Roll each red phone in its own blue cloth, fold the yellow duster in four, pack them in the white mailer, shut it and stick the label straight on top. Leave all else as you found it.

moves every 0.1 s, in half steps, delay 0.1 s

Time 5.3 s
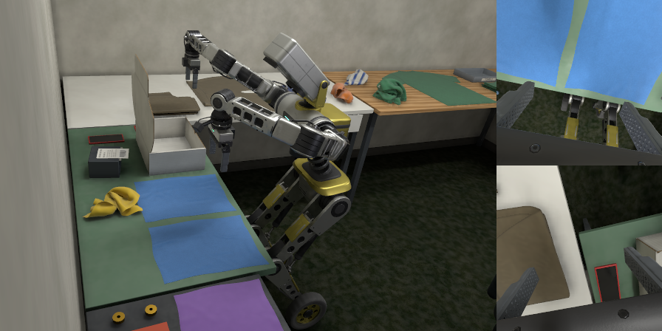C530 R454677729500600500538500407110e492628668 L497678551500600500462500593110e561635520

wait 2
R501500504
R503500510503498499500
R505500515505498498500
R507500522508498496500e491516501
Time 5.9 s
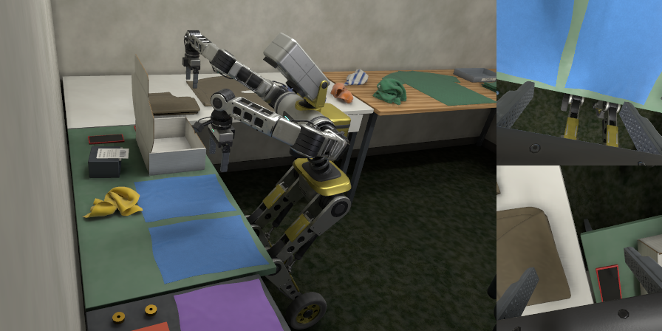C530 R454677731500600501538501408110e492628669 L497678551500600500462500593110e561635520

R509500529510496497500e489520502
R511498534512496496500e488520504
R516496538515494493500e488522504
R517494542516492491500e487526506
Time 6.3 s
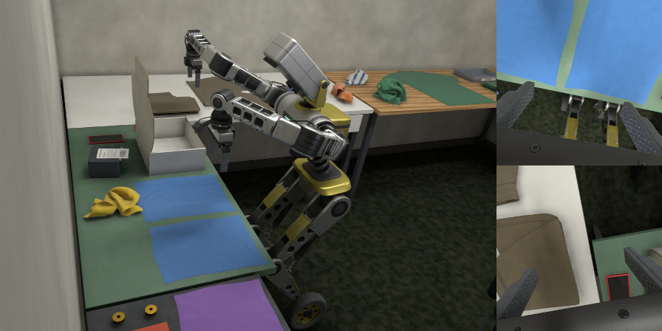C530 R457677737504600509541507409110e490632670 L497678551500600500462500593110e561635520

R519492547518492492500e486528510
R522488550521492488500e484534509
R524484551522490487500e483536511
R524480553523488483500e485538514
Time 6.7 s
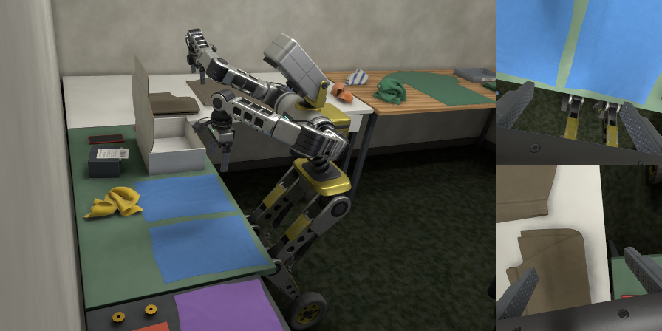C530 R461675746509597522547515413110e487638671 L497678551500600500462500593110e561636520

R527474554526488480500e485542514
R528466552527486478500e487544512
R527458550528484474500e488546517
R524452547530482468500e487554519
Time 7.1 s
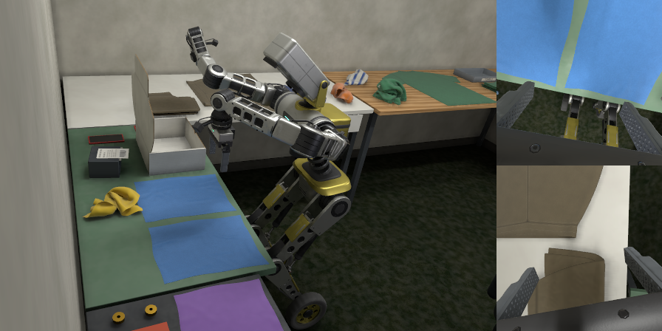C530 R467668759521588543559524423110e484647675 L497678551500600500462500593110e561635520

R521446542532482465500e489558519
R518440534532482463500e491556518
R513436524533482456500e495562521
R505430515535482451500e498564525 Le500502500
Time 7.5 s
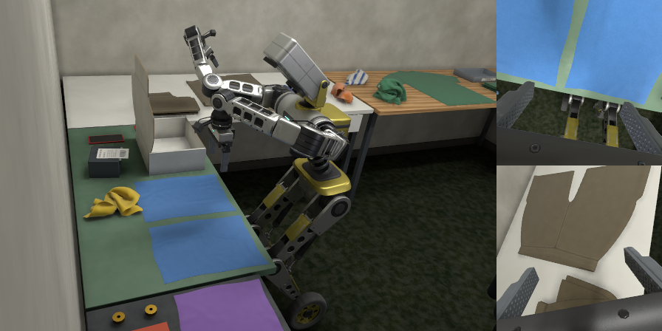C530 R471657767534570563574522436110e481658679 L497678551500600500462500593110e561635520

R496428505534482446500e500566530
R486426491533484442500e504564529
R475430476534486436500e508566531
R462434463536488430500e512568532
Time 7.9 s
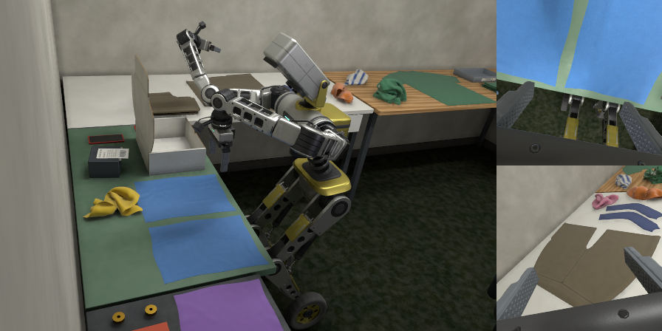C530 R470640767546530584588500452110e482672685 L497678551500600500462500593110e561635520

R452444451534490427500e516566538
R443454439535494425500e520562539
R442460435534500427500e523552544
R448462437534504434500e525540556
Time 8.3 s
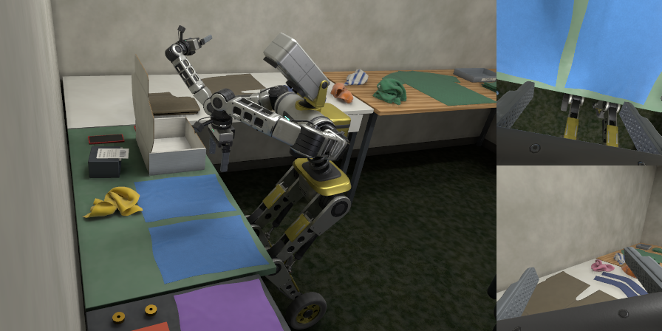C530 R459628755544481588580464452110e485686692 L497678551500600500462500593110e561635520

R456458444534506440500e526526564
R461458448533508444500e526512569
R459464447533510444500e528502571
R454478443535514443500e531494575
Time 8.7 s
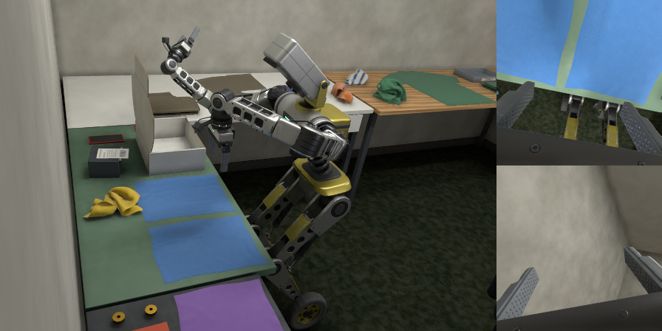C530 R449619743530442576556446437110e490692705 L497678551500600500462500593110e561636520

R454494439540522440500e536492577
R462502427550536437500e543484581
R483504405568554441500e553480585
R508512377588568457500e559468585
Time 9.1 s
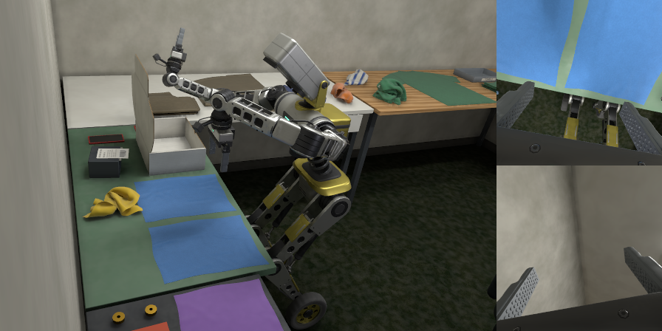C530 R440618727509412546513455412110e498690722 L497678551500600500462500593110e561636520

R528530355602572477500e562456582
R546546353604558499500e556448569
R558550374598526516500
R564542404589494519500
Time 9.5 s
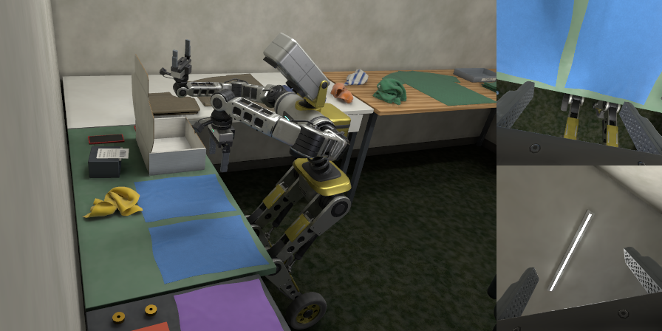C530 R446626698502404472466526409110e511682739 L497678551500600500462500593110e561636520

R565536430582472514500
R558536451579464505500
R548542466579466494500
R536552481580474484500
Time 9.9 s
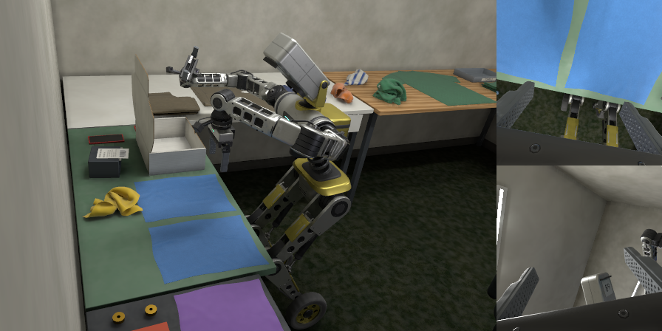C530 R459635684518437424479573435110e518672745 L497678551500600500462500593110e561636520

R525562496580484478500
R515568512580494473500
R506570525577504468500
R498572542575514463500e531474515
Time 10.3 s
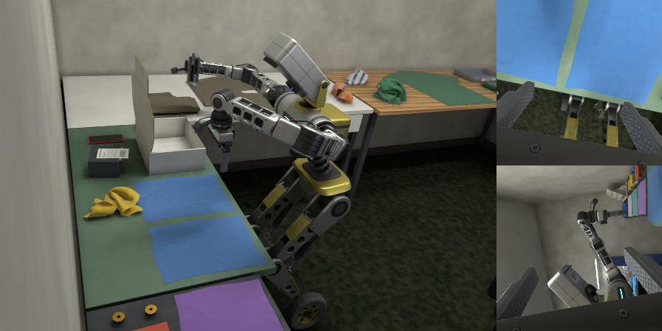C530 R464649684519487403501599486110e523665748 L497678551500600500462500593110e561636520

R495572556569522461500e529482515
R490568569565530460500e532484511
R488564581563538461500e530484511
R489558585557540465500e529486508
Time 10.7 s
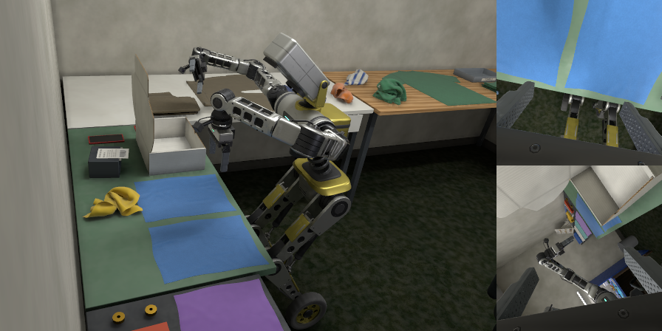C530 R462664697504533406533589533110e530660751 L497678551500600500462500593110e561636520

R488552581551536476500e521492505
R488548570549528488500e509496503
R483542553546516502500
R477538534544500514500
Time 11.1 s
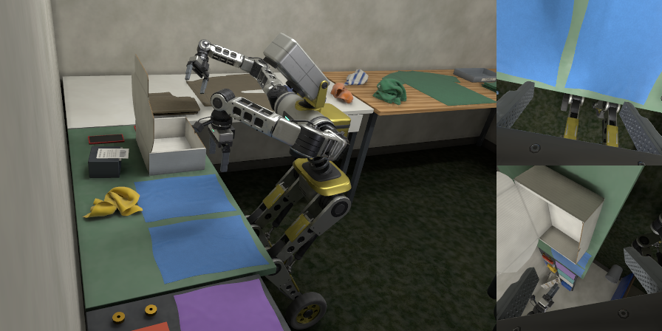C530 R460674713491563423555568549110e535658752 L497678551500600500462500593110e561636520

R471534515541484521500
R467528503539472527500
R463524495538464531500
R462520493535462532500
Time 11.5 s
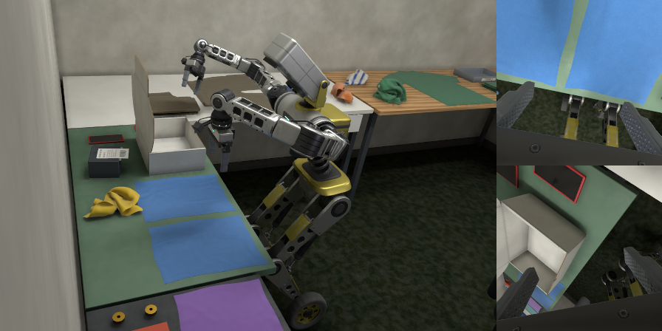C530 R453682717485584448536554576110e530660751 L497678551500600500462500593110e561636520

R463518491534464531500
R465514492530466530500
R467510492527468526500
R468506495525470524500
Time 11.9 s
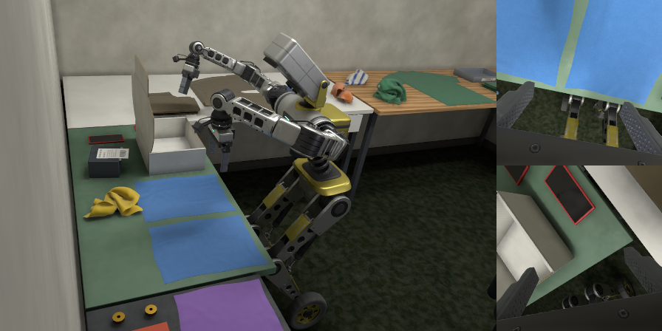C530 R445686715477591464502537593110e524663748 L497678551500600500462500593110e561636520

R472506496524474521500e477522488 Le500500500
R473504497521476518500e479524488
R475506498520478516500e483518490
R477498498517482517500e488512492
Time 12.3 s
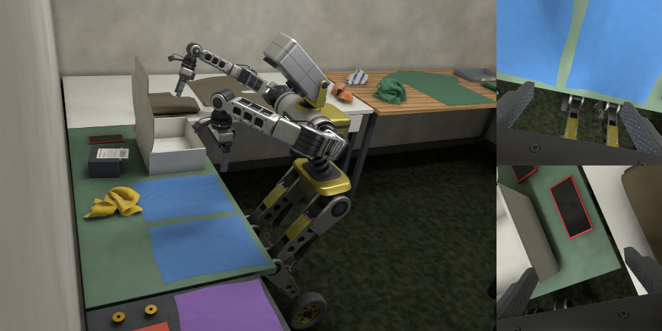C530 R439687715470592475478519596110e519667746 L497678551500600500462500593110e561636520

R481500500514486514500e490514492
R485500501513488511500e488514492
R487500500512490508500
R490500499508492507500
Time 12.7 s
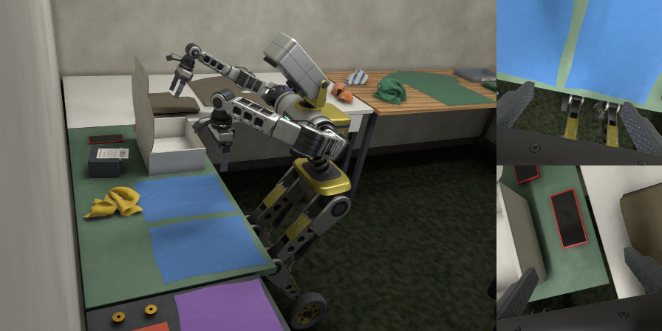C530 R435687715463591482467506594110e516670744 L497678551500600500462500593110e561635520

R492500499507494505500
R496500501505496504500
R497500501
hold
